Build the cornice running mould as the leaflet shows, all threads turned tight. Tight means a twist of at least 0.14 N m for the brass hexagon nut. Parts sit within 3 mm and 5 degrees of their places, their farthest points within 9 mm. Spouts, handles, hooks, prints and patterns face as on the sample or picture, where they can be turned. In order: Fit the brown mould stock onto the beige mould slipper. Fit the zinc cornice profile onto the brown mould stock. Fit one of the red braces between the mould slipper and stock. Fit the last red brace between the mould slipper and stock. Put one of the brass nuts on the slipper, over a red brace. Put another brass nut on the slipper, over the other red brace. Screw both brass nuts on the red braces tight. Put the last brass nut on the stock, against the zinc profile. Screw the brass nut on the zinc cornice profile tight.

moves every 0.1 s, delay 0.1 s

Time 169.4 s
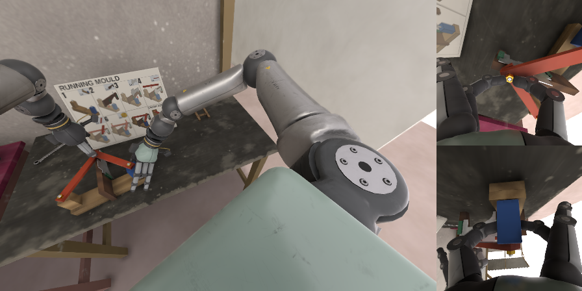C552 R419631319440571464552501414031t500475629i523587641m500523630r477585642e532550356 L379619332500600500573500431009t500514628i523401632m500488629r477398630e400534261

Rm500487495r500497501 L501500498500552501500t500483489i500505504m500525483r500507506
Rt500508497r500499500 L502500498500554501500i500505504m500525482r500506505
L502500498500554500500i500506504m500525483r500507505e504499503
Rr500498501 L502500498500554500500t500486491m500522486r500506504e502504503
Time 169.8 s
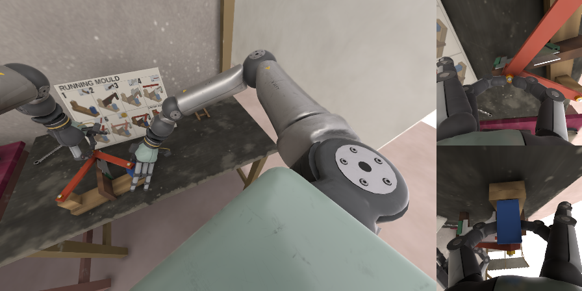C552 R419631319440571464552501414031t500475629i523587641m500523630r477582644e532550356 L379619332500600500498500400007t500513629i523407637m500489629r477406637e401529261

Rt500507497r500497501 L501500498500553500500t500489493m500518489
L501501497500553500500t500491494i500505503m500514491r500504502e502503503
L502501498500553501500t500493496i500506503m500511494r500505503e501506503
Rm500488495r500498501 L501501498500549501500t500494496m500509495r500505503
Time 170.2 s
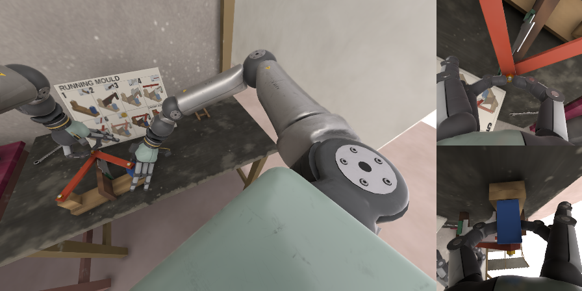C552 R419631319440571464552501414031t500475629i523587641m500523630r477579645e532550356 L379619332500600500434500425007t500514629i523411640m500489630r477412640e401528260

L501501498500531500500t500495497i500504502m500507496r500505503
L501501498500511500500i500505502r500503501
L501501498500502500500i500505502
Lt500494497m500509496r500501500
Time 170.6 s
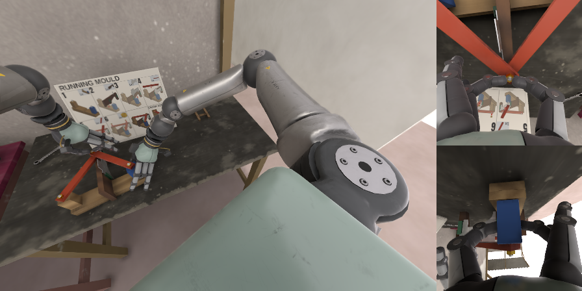C552 R419631319440571464552501414031t500475629i523587641m500523630r477577645e532550356 L379619332500600500407500463008t500514629i523419644m500489629r477418644e401527260

L501500498500499500500t500495497m500508496r500501501
L501500498500496500500t500498499i500499500m500503499r500500501
L501500498500493500500t500501500i500498499m500499500r500499500
L501501498500489500500r500500499
